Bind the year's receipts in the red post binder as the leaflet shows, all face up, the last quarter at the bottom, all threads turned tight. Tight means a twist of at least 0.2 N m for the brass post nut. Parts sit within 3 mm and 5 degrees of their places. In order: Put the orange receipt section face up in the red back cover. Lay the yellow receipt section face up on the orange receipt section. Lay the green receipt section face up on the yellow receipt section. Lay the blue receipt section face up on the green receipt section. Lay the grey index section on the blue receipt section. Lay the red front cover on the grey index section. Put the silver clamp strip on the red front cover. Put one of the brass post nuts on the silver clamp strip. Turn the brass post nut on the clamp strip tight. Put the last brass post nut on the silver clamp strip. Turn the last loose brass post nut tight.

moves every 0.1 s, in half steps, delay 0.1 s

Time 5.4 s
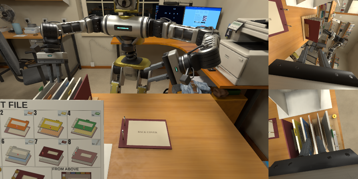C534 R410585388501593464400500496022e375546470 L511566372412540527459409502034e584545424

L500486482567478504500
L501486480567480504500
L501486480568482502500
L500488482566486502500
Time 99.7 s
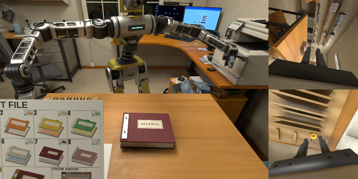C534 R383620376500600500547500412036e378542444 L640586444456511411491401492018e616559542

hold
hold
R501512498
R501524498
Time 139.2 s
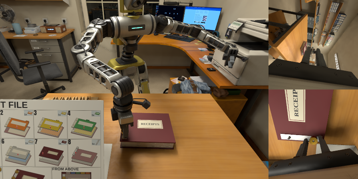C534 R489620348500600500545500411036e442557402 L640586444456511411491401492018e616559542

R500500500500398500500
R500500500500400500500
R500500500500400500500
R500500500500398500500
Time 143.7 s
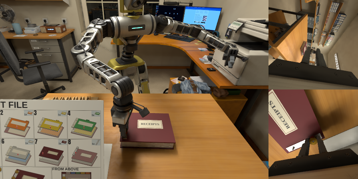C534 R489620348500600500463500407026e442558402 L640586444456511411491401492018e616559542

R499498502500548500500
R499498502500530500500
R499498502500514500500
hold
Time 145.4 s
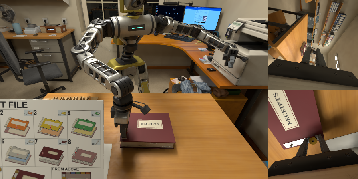C534 R489620348500600500510500401036e442558402 L640586444456511411491401492018e616559542

R500500500500400500500
R502500501500422500500
R502500501500448500500
R500500500500474500500
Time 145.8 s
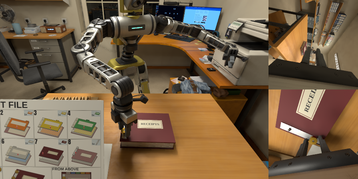C534 R489620348500600500567500426036e442557402 L640586444456511411491401492018e616559542

hold
hold
R500500500500502500464
hold
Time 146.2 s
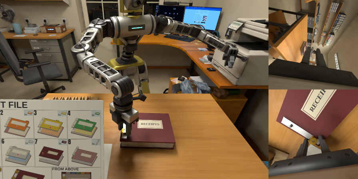C534 R489620348500600500573500431036e442557402 L640586444456511411491401492018e616559542

hold
hold
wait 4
R500500500500514500500
R500500500500532500500
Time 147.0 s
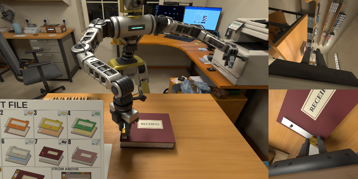C534 R489620348500600500572500430026e442557402 L640586444456511411491401492018e616559542

R500500500500552500500
R500500500500564500500
R500500500500570500500
R500500500500570500500
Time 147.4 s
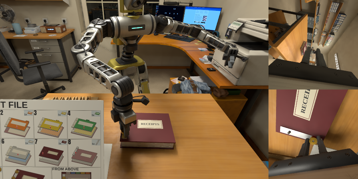C534 R489620348500600500539500408026e442557402 L640586444456511411491401492018e616559542

R500500500500570500500
R500500500500568500500
R500500500500556500500
R500500500500540500500
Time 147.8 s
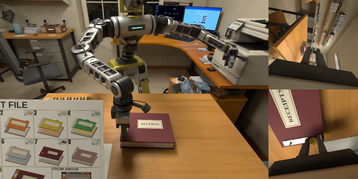C534 R489620348500600500490500401026e442558402 L640586444456511411491401492018e616559542

R500500500500522500500
hold
hold
R500500500500514500500
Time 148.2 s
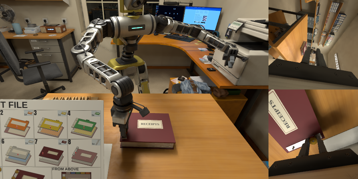C534 R489620348500600500476500403026e442558402 L640586444456511411491401492018e616559542

R500500500500532500500
R500500500500552500500
R500500500500564500500
R500500500500570500500
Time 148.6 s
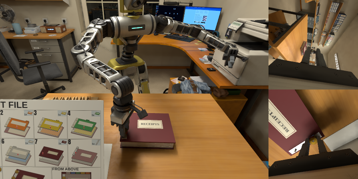C534 R489620348500600500450500413026e442558402 L640586444456511411491401492018e616559542

R500500500500570500500
R500500500500572500500
R500500500500570500500
R500500500500556500500
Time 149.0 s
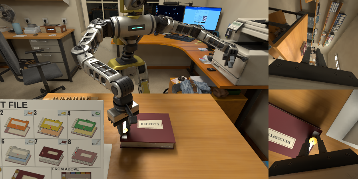C534 R489620348500600500414500449026e442559402 L640586444456511411491401492018e616559542

R500500500500540500500
R500500500500520500500
R500500500500506500500
hold
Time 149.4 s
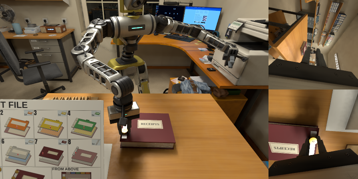C534 R489620348500600500404500471024e442559402 L640586444456511411491401492018e616559542

hold
R500500500500500500512
hold
hold
hold
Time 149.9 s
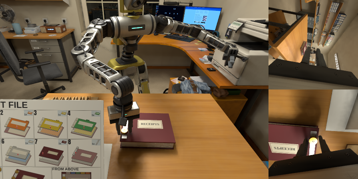C534 R489620348500600500404500472036e442559402 L640586444456511411491401492018e616559542

R500500500500492500500
R500500500500478500500
R500500500500454500500
R500500500500426500500
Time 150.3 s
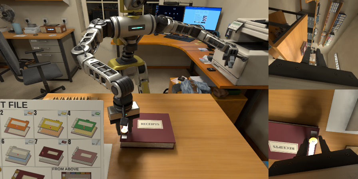C534 R489620348500600500408500461036e442559402 L640586444456511411491401492018e616559542

R499500502500408500500
R500500500500402500500
R500500500500402500500
R502500501500402500500
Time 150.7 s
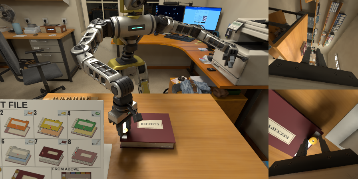C534 R489620348500600500452500412036e441558402 L640586444456511411491401492018e616559542

R500500500500402500500
R500500500500402500500
R500500500500402500500
R500498500500402500500
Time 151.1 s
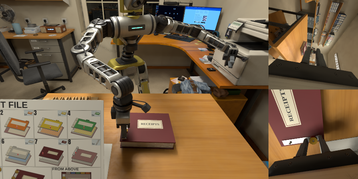C534 R489620348500600500522500402036e441558402 L640586444456511411491401492018e616559542

R500498500500416500500
R500500500500440500500
R500502500500464500500
hold
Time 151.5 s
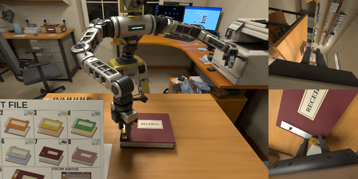C534 R489620348500600500569500428036e441557402 L640586444456511411491401492018e616559542

R500500500
hold
R500500500500500500464
hold
hold
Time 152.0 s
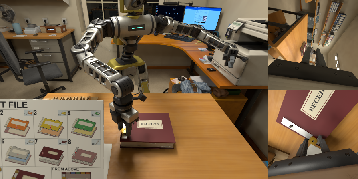C534 R489620348500600500572500430026e441557402 L640586444456511411491401492018e616559542

hold
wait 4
R500500500502516501500
R500500500500534500500
R500500500500558500500
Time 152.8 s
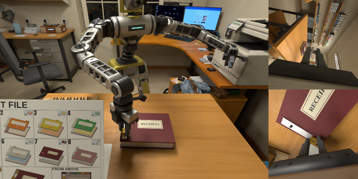C534 R489620348500600500566500425025e442557402 L640586444456511411491401492018e616559542

R500500500501578498500
R500500500501586498500
R500500500500588500500
R500500500500590500500
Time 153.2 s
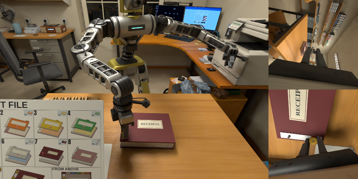C534 R489620348501600500518500402026e441558402 L640586444456511411491401492018e616559542

R500500500500586500500
R500500500500566500500
R500500500500542500500
R500500500500522500500
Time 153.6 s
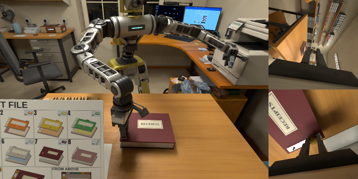C534 R489620348501600500465500406024e441558402 L640586444456511411491401492018e616559542

hold
hold
R500500500500504500512
hold
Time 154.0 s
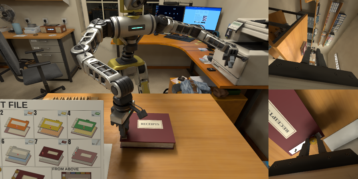C534 R489620348501600500460500408024e441558402 L640586444456511411491401492018e616559542

hold
hold
R500496500
R500482500
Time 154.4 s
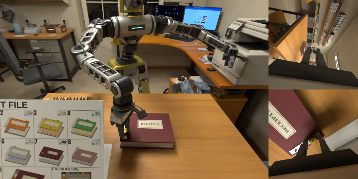C534 R489619348501600500459500409036e441558402 L640586444456511411491401492018e616559542

R496464502500498500500
R478450511500492500500
R455448520500486500500
R428466531500478500500
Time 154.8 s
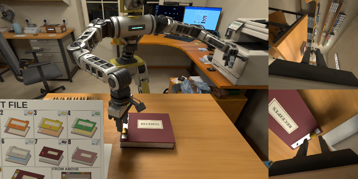C534 R484610350501600500464500407036e434554402 L640586444456511411491401492018e616559542

R410490540502472501500
R400504545502468501500
R399504543503466500500
R397506542503468500500
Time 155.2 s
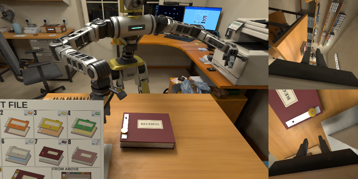C534 R464609359500600500486500401036e412553409 L640586444456511411491401492018e616559542

R397506539500468500500
R395504535500466500500
R395502530502466501500
R394504524502468501500
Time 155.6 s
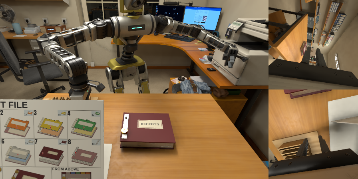C534 R441610366500600500510500401036e395550421 L640586444456511411491401492018e616559542

R392504517500468500500
R390504510501466498500
R391504503501466498500
R392504496502468501500
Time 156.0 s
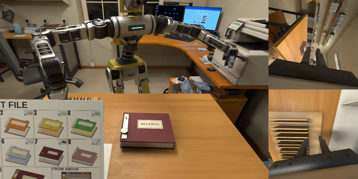C534 R418611368501600500534500406036e386547432 L640586444456511411491401492018e616559542

R391504493500468503500
R392504489500466500500
R391504485500466500500
R392504480499468502500
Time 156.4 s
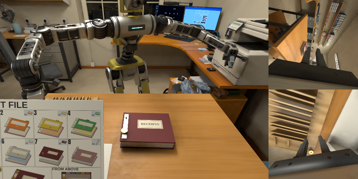C534 R395611365501600501555500417036e383545435 L640586444456511411491401492018e616559542

R393506481499468502500
R402516484500470500500
R418526486500474500500
R451536490500484503500
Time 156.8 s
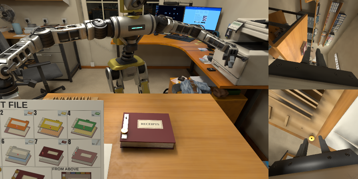C534 R374615361501600501572500430036e386548431 L640586444456511411491401492018e616559542

R481538495
R497524497499498502500
hold
R500500500
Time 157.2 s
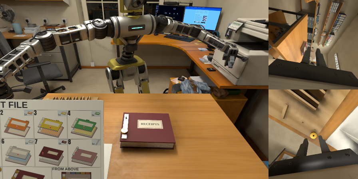C534 R372620361500600500574500433036e387550429 L640586444456511411491401492018e616559542

hold
hold
R503512500
R503524500
R503534500
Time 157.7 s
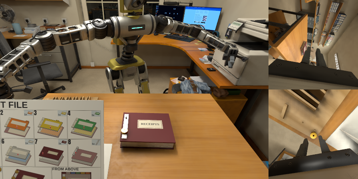C534 R372621361500600500574500432036e388550429 L640586444456511411491401492018e616559542

R500536500
R500532500500498500500
R503528500
R500516500
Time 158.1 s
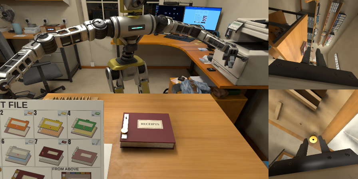C534 R372628361500600500574500433036e389553427 L640586444456511411491401492018e616559542

R500506500500500500464
hold
hold
hold
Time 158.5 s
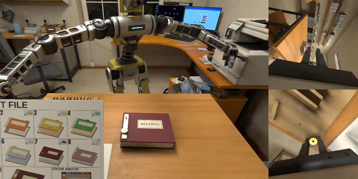C534 R372630361500600500574500433026e390553427 L640586444456511411491401492018e616559542

R500496500
R500482500
R503460500
R510434500500498500500
R523420501500492500500
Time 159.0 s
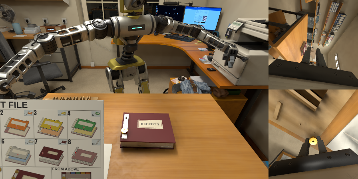C534 R373624361500600500574500433026e387550429 L640586444456511411491401492018e616559542

R557436503500478500500
R590464504500466500500
R610484505500462500500
R613492505501460498500
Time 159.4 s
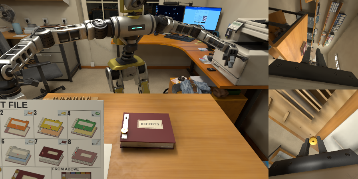C534 R387613362499600500585501448026e384547433 L640586444456511411491401492018e616559542

R614494506501458498500
R613494505501458498500
R613492505501460498500e518502476 Le500502500
R614492504500460500500
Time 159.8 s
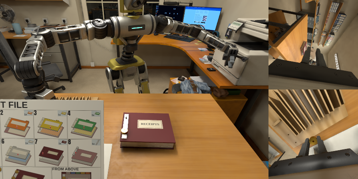C534 R411611363500600500597500476026e387548430 L640586444456511411491401492018e616560542

R614492504500460500500
R614494506501460498500
R613494505501460498500
R613494505500460500500
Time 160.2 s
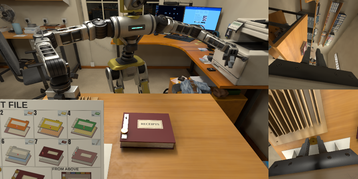C534 R435610365500600500600500505026e394550422 L640586444456511411491401492018e616560542

R613492505500458500500
R613492505500458500500
R614492506500460500500
R613492505498460499500e570502457
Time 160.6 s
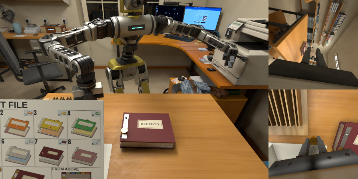C534 R459608366499600500593501536026e407553412 L640586444456511411491401492018e616560542

R613494505498460499500
R607496506500462500500
R590510504500468500500
R566526502500476500500
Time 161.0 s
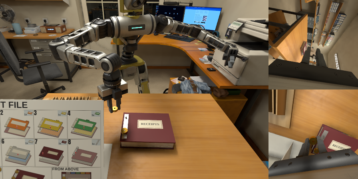C534 R483607368499600500580501561026e423553405 L640586444456511411491401492018e616560542

R536538501501486498500
R513540500
R502526501
hold
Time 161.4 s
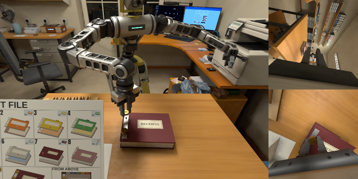C534 R489615368500600501574500567026e427557404 L640586444456511411491401492018e616560542

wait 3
R500500500
R500502500
R500506500
R499508502
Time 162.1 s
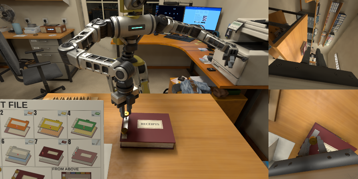C534 R489615368500600501574500567026e427557404 L640586444456511411491401492018e616560542

R499508502
R498508499
R498510499
R500512500
